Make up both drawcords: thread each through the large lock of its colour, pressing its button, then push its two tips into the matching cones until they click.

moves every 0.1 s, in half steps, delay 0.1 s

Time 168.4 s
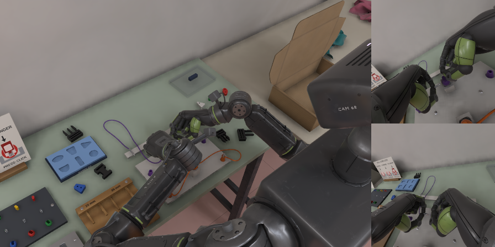C548 R509714420447561441437518575000t516541604i520551606m507545561r490543555l478542550e615712405 L502720415501598522565516426000t518461605i519448607m507455563r490458556l478458551e476689323

Rm500499504r500499503l501499503
Rt501507496i501493496m500499505r500498504l501498504 L503498499
Rt503516490i503485489r500499503l501499502
Rt504520486i503482486m499500500r499500500
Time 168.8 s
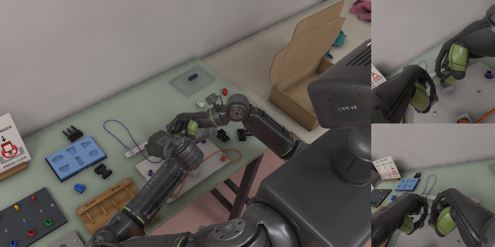C548 R509714420447561441437518576000t517541604i522552606m507544565r490542558l478541553e615712405 L502720415501598522565516426000t518461605i519448608m507455563r490458556l478458551e476689323

R502498501t503516489i502486490m500500497r500501497l500501498 L503500499
Rt503511493i503490493
Rt503506495i502494495m500500497l500501498 L502498501
Rt502502499i502498499m500501497r500501498l500501498
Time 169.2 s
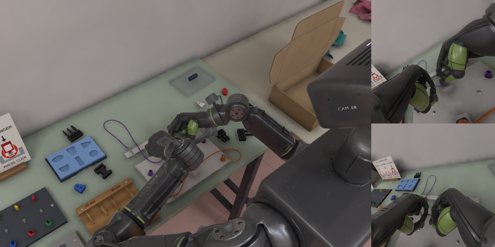C548 R509714420447561441437518576000t516541604i519551606m507544563r490543556l478541551e615712405 L502720415501598522565516426000t518461605i519448608m507455563r490458556l478458551e476690323

Rt501497501i501502501r500501498
Ri501503501m500500501r500501500l501500500
Rm500499504r500499503l501499502
R501500498t501507496i501493496m500499506r500498504l501498504
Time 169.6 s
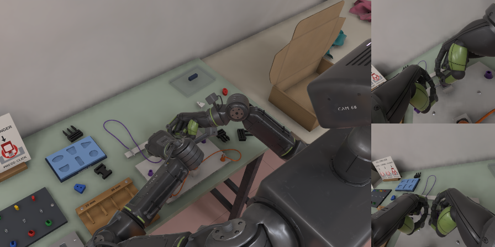C548 R509714420447561441437518576000t517539605i521553607m507545561r490543555l478542550e615712405 L502720415501598522565516426000t518461605i519448608m507455563r490458556l478458551e476690323

R501502498t503516490i503485490m500500504
R501504498t504520486i502482486m500500501r499500500l500500501
R503504499t504516489i502487490m500500497r500501497l500501498
R503504499t504511493i503490493 Li505520483r500499500
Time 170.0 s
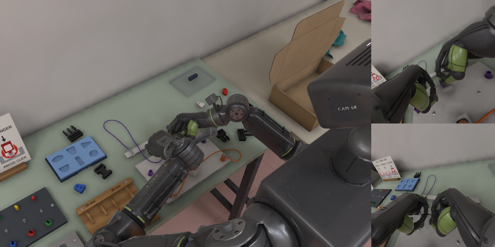C548 R509715420447561441437518576000t515541604i520551606m507544566r490542558l478541553e615712405 L502720415501598522565516426000t518461605i519448607m507455563r490458556l478458551e476690323

Rt503507496i502494496m500500497l500501498
R501498498t502502499i501498499m500501497r500501498l500501498
Rt502498501i501502501r499501498l500501498
R501498498t502497501i501502501m500501501r499500500l501500500
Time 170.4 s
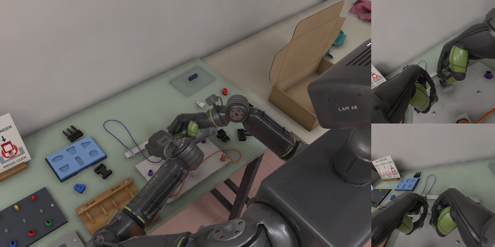C548 R509715420447561441437518576000t515541604i519551606m507545562r490543555l478542550e615712405 L503720415501598522565516426000t518461605i519448607m507455563r490457556l478458551e476690323

Rm500499504r500499503l501499503
Rt500499500m500499505r500499504
Rt500501500i500499500r500499504l501499503
Rt501506498i501495498m500500503l501499502
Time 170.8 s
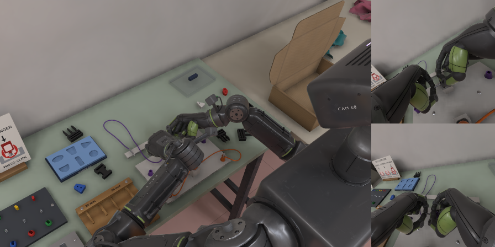C548 R509715420447561441437518576000t517538605i520553607m507544565r490542557l478541552e615712405 L502720415501598522565516426000t518461605i519448607m507455563r490457556l478458551e476690323

Rt502514493i502488492
R501500498t503520487i503482486m500500499r500500499
Rt503517489i503485489m500500497r500501497l500501498
Rt503512492i503489492
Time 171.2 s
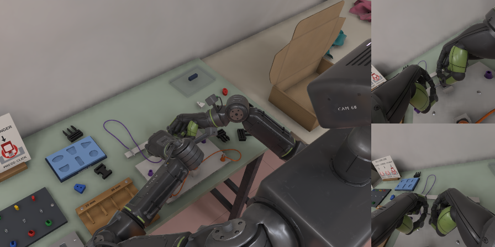C548 R509715420447561441437518576000t516541604i519551606m507544567r490542560l479540554e615712405 L502720415501598522565516426000t518461605i519448607m507455563r490457556l478458551e476690323

Rt504517488i504485488m500500497r500501497l500501498
Rt504518488i504484487m500500497l500501498
Rt504515491i504486490m500501498r500501498
Rt504518489i504484488
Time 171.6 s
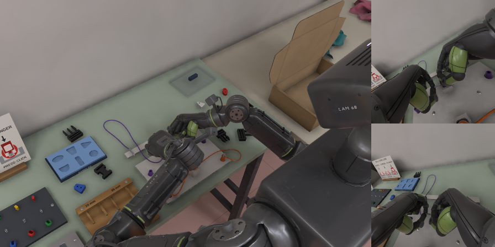C548 R509715420447561441437518576000t516542604i519551606m507544563r490543556l478542551e615712405 L502720415501598522565516426000t518461605i519448607m507455563r490457556l478458551e476690323

Rt505520487i505482486
Rt505521486i505481485
Rr500500501
Rt505521485i505480484
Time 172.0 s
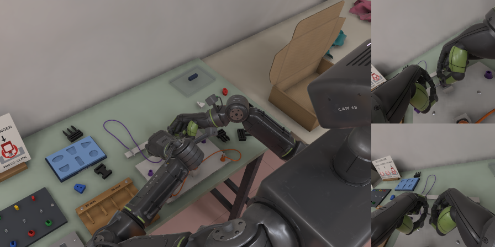C548 R509715420447561441437518576000t516542605i519551607m507545562r490543555l478542550e615712405 L502720415501598522565516426000t518461605i519448607m507455563r490457556l478458551e476690323

R503502499
R503504499
hold
Lt503481487
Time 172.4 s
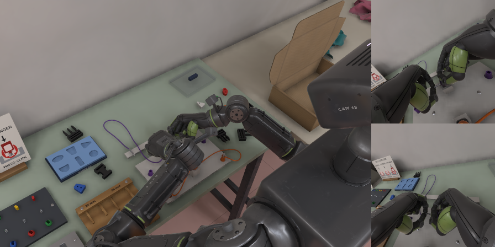C548 R509715420446561441437518576000t516542605i519551607m507545562r490543556l478542550e615712405 L502720415501598522565516426000t518461605i519448607m507455563r490457556l478458551e476690323

R501502498t504518487i504483486m500501499r499501498l500501499
Rt503514491i503487490m500501497l500501498
Rt503509494i503491494r500501498 Lt503481488
Rt502504497i502495497m500501498r500501498l500501498 L502498501t502485491i504516487
Rt501499500i501500500l500500499 L504498502t501490495i503513491r500500499
Rt501503498i501497498m500499503r500499502l501499503 L506498502t500492496i502510492
